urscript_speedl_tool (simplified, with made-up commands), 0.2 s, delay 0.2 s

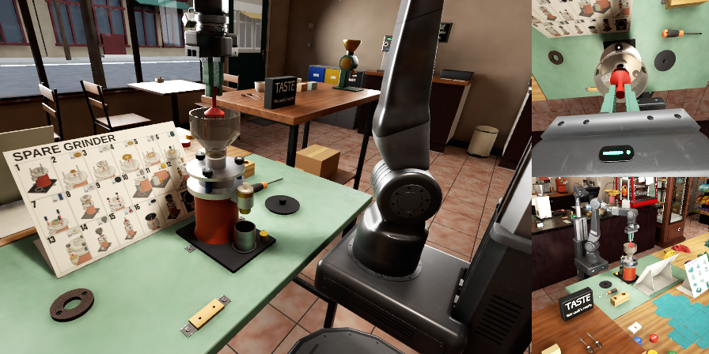R -114 114 685, 0 100 0, 64 0 77, 14. Base. Camera 515, 2 43 90, 100 -5 0

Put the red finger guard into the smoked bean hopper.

speedl(in_tool([0.003, 0.003, 0.095, 0.00, 0.00, 0.00]), a=5)
rq_move(254)
set_base([0.000, 0.000, 0.00])
